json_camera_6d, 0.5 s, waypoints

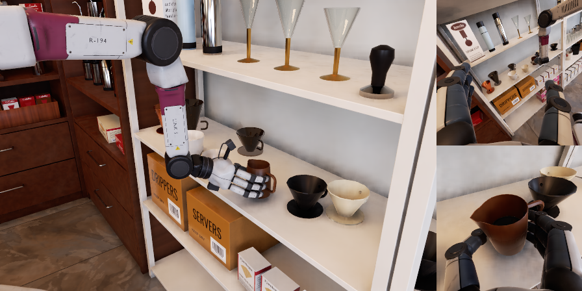R 109 97 1008, 91 24 34, 24 37 -90, 60, tips 0 -43 145, 23 33 147, 0 34 147, -23 36 146. L -681 -264 1000, 99 0 15, 10 73 -67, 126, tips 0 76 145, 23 -74 147, 0 -74 147, -23 -74 147. Camera 535, -2 -92 -39
{"right": {"position": [0.109, 0.097, 1.008], "rotation": [0.336, -0.899, -0.280, 0.237, 0.368, -0.899], "gripper": 0.060, "thumb": [0.000, -0.043, 0.145], "index": [0.023, 0.033, 0.147], "middle": [0.000, 0.034, 0.147], "ring": [-0.023, 0.036, 0.146]}, "left": {"position": [-0.681, -0.264, 1.000], "rotation": [0.105, -0.682, -0.724, 0.101, 0.732, -0.674], "gripper": 0.126, "thumb": [0.000, 0.076, 0.145], "index": [0.023, -0.074, 0.147], "middle": [0.000, -0.074, 0.147], "ring": [-0.023, -0.074, 0.147]}}

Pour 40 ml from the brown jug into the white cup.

{"right": {"position": [0.099, 0.031, 0.991], "rotation": [0.292, -0.929, -0.229, 0.232, 0.301, -0.925], "gripper": 0.045, "thumb": [0.000, -0.017, 0.140], "index": [0.023, 0.020, 0.144], "middle": [0.000, 0.020, 0.144], "ring": [-0.023, 0.023, 0.144]}, "left": {"position": [-0.681, -0.264, 1.000], "rotation": [0.104, -0.682, -0.724, 0.101, 0.732, -0.674], "gripper": 0.126, "thumb": [0.000, 0.076, 0.145], "index": [0.023, -0.074, 0.147], "middle": [0.000, -0.074, 0.147], "ring": [-0.023, -0.074, 0.147]}}
